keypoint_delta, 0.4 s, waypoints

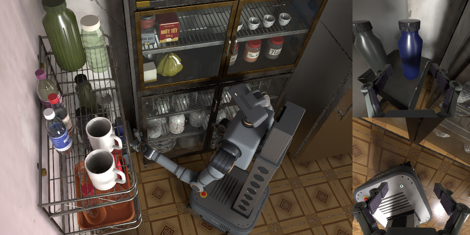R 369 1926 1175, 0 100 0, 83 0 55, 106. L -234 1716 1094, -65 31 69, 73 0 68, 94. Camera 2326, 3 81 58, 100 -4 0

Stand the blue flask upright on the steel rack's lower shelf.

R500500500500500500500500500 L451520552
